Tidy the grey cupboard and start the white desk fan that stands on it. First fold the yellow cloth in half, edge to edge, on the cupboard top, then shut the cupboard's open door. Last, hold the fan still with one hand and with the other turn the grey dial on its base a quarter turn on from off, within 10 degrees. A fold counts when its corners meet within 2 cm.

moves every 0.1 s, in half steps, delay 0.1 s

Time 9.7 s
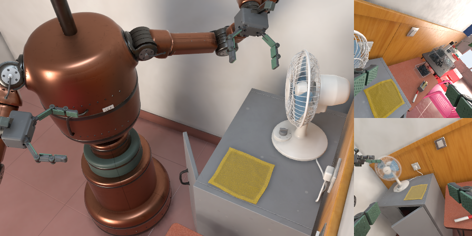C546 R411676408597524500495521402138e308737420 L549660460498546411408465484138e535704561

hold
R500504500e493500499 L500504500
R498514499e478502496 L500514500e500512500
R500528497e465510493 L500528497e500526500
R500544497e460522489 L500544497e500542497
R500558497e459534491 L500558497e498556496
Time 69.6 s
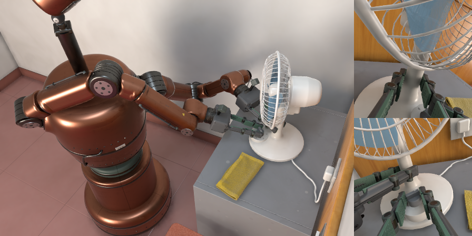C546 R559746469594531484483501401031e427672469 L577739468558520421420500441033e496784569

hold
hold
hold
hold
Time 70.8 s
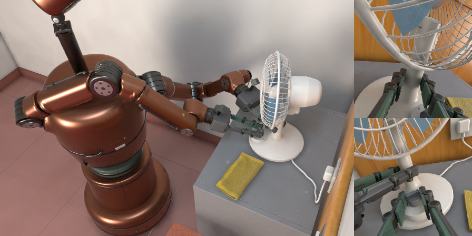C546 R559746469594531484483501401031e427673468 L577739468558520421420500441033e496784569

hold
hold
hold
hold
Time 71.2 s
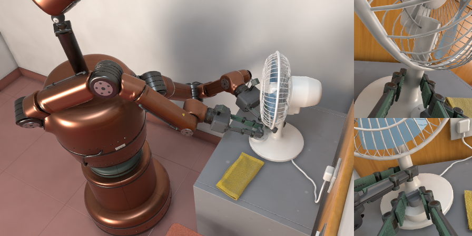C546 R559746469594531484483501401031e427673468 L577739468558520421420500441033e496784569

hold
hold
hold
hold
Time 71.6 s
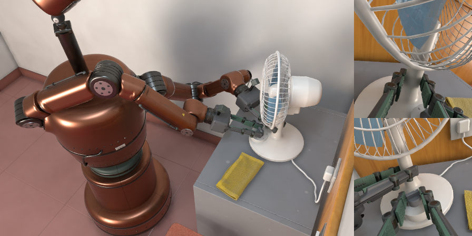C546 R559746469594530484483501401031e427673468 L577739468558520421420500441033e496784569

hold
hold
hold
hold
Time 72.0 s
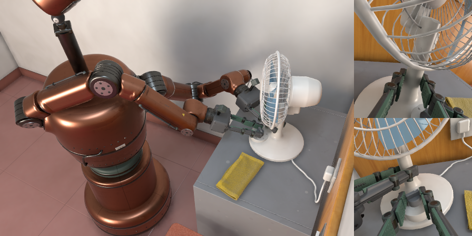C546 R559746469594530484483501401031e427673468 L577739468558520421420500441033e496784569

hold
R497498500500500500513
hold
hold
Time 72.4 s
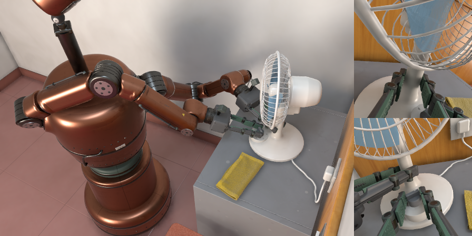C546 R559746469594531484483501401032e427673468 L577739468558520421420500441033e496784569

hold
hold
hold
hold
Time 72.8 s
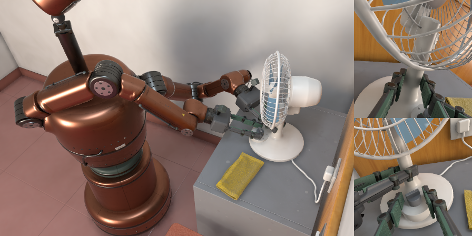C546 R559746469594531484483501401044e427673468 L577739468558520421420500441033e496784569

hold
R499496502498498499500e500502487
R497496500500492500500e498504463
R497498500499484502500e497512424
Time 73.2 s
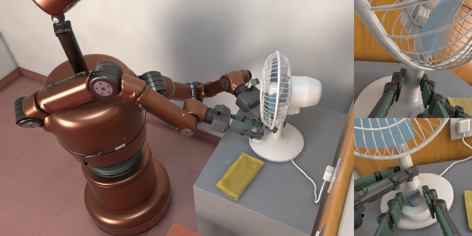C546 R559746469594531484483500401044e427673468 L577739468558520421420500441033e496784569

R497498498499474502500e493526380
R498498496499466502500e486546344
R498496496500460500500
R499494494500458500500
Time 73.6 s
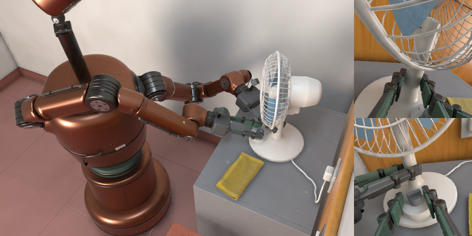C546 R559746469595532497497500400044e426675453 L577739468558520421420500441033e496784569

R498496493500458500500
R497496490500464500500
R496498489500472500500
R497498490500482500500
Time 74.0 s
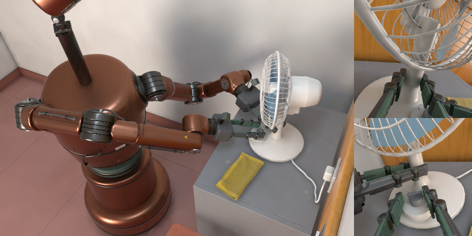C546 R559746469593532517518500402044e422690429 L577739468558520421420500441033e496784569

hold
hold
hold
R497496500
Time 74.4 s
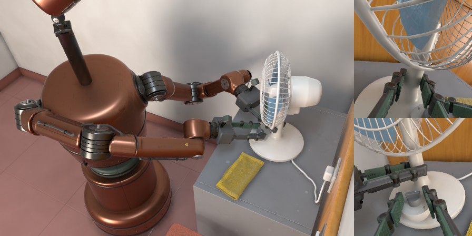C546 R559746468592532523524500403044e420700422 L577739468558520421420500441033e496784569

hold
hold
hold
hold
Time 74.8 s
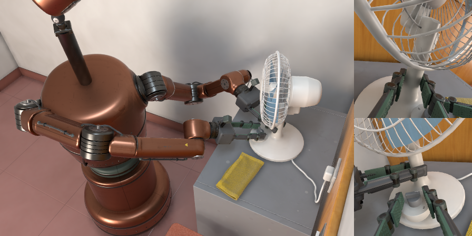C546 R559746468592532523524500403044e420700422 L577739468558520421420500441033e496784569

hold
hold
hold
hold
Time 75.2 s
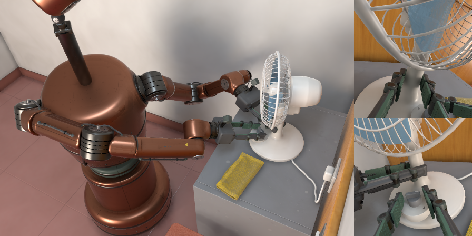C546 R559746468592532523524500403044e420700422 L577739468558520421420500441033e496784569

R497498500500500500460
R497498500500500500460
R497498500500500500460
R497498500500500500465
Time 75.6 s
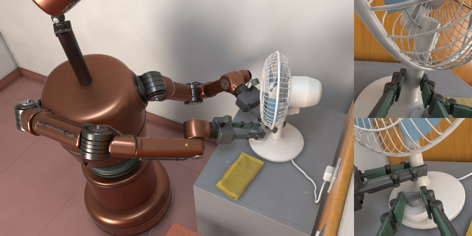C546 R559746468592532523524500403032e420700422 L577739468558520421420500441033e496784569

hold
hold
hold
hold
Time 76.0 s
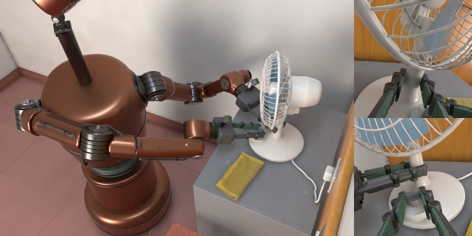C546 R559746468592532523524500403031e420700422 L577739468558520421420500441033e496784569

hold
R498498503500502500500
R498498503500508500500
R498498506500516500500
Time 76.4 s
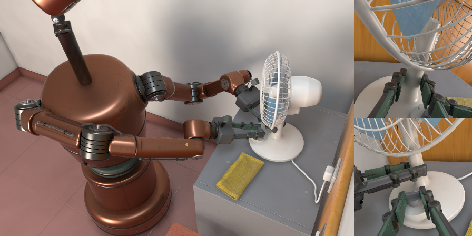C546 R559746468592532522523500403030e420700422 L577739468558520421420500441033e496784569

R497498508500526497500
R497498508500532497500
R498498506500534497500e524408628
R498498503498530499500e518440603
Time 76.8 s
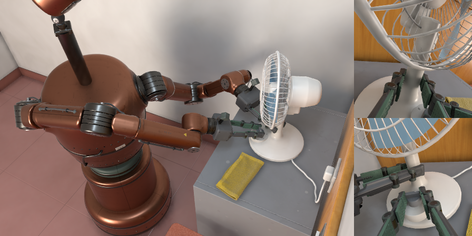C546 R559746468594531509509501400030e423686433 L577739468558519421419500441033e496784569

R499498502498522499500
R497498500498514499500
hold
hold
